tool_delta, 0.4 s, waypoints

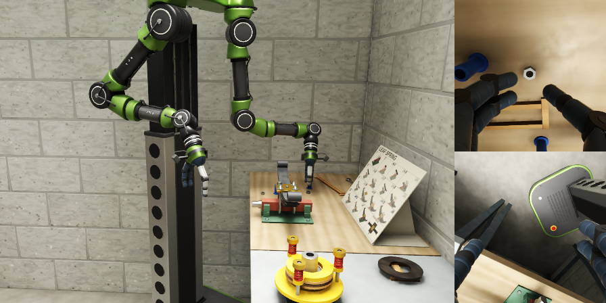R -108 417 1224, 0 100 1, -57 -1 82, 103, tips 0 -61 145, 12 59 147, -12 59 147. L 392 531 1660, 1 100 3, -20 3 -98, 27, tips 0 22 146, 12 -22 146, -12 -21 147. Base. Camera 1435, 0 23 97, 100 -1 0

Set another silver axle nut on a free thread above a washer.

R500500500500500500501t500500500i500500499m500500499 L500502551501500500499t500500500i500500500m500500500 B500500500
